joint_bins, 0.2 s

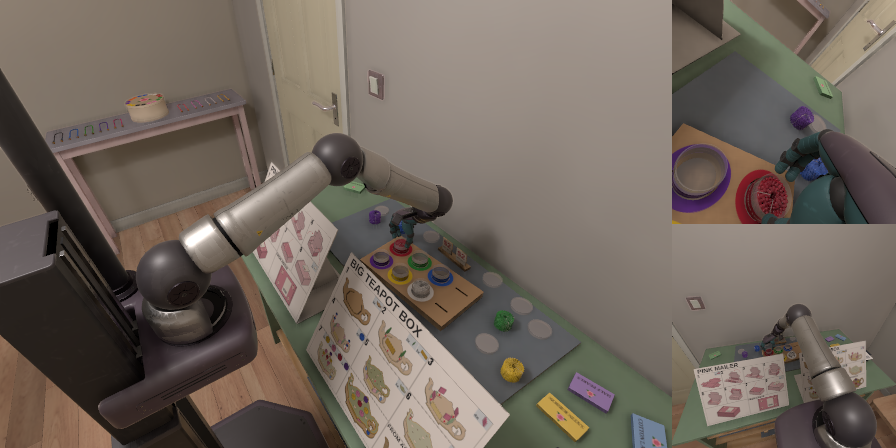R joints -4 74 -4 53 49 60 -112, 670 138 72, -1 0 -100, 7 100 0, 42, tips 15 18 124, 24 75 126, 6 75 125, -10 42 56, -22 42 51. Torso joints 778. Base. Camera 113 -509 816, 36 70 -62, 86 -50 -7

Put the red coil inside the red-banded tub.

128 128 128 128 128 128 128 137 128 127 128 128 130 128 128 130 128 128 128 130 128 128 130 128 128 128 128
